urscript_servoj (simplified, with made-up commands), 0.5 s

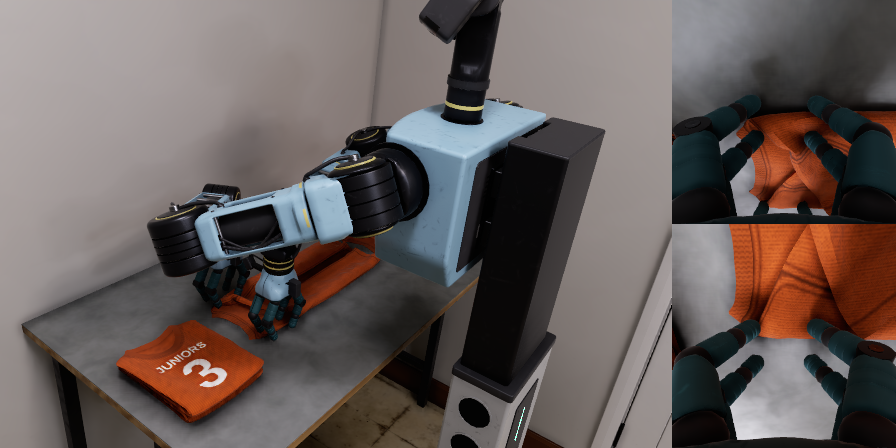R joints 70 -12 -104 81 -108 78 7, 310 142 26, 0 0 -100, 0 -100 0, 39, tips 18 -27 131, 19 27 131, -19 27 131, -19 -27 131. L joints 65 36 -88 92 -111 78 -32, 470 142 25, 0 0 -100, 0 -100 0, 39, tips 18 28 131, 19 -27 131, -19 -27 131, -19 27 131. Torso joints 730. Base. Camera -325 861 747, 52 -73 -45, -79 -61 8
right: servoj([1.2246, -0.2030, -1.8222, 1.4072, -1.8872, 1.3531, 0.1200])
right: rq_move(167)
right: set_thumb([0.018, -0.027, 0.131])
right: set_index([0.019, 0.027, 0.131])
right: set_middle([-0.019, 0.027, 0.131])
right: set_ring([-0.019, -0.027, 0.131])
left: servoj([1.1391, 0.6303, -1.5387, 1.6030, -1.9366, 1.3651, -0.5654])
left: rq_move(166)
left: set_thumb([0.018, 0.028, 0.131])
left: set_index([0.019, -0.027, 0.131])
left: set_middle([-0.019, -0.027, 0.131])
left: set_ring([-0.019, 0.027, 0.131])
set_torso([0.730])
set_base([0.000, 0.000, 0.0000])

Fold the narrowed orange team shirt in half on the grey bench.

right: servoj([1.2146, -0.2063, -1.8322, 1.3950, -1.8939, 1.3425, 0.1169])
right: set_index([0.019, 0.028, 0.131])
right: set_middle([-0.019, 0.028, 0.131])
right: set_ring([-0.019, -0.028, 0.131])
left: servoj([1.1285, 0.6227, -1.5444, 1.5860, -1.9447, 1.3505, -0.5702])
left: set_index([0.019, -0.027, 0.132])
set_base([0.000, 0.000, 0.0003])
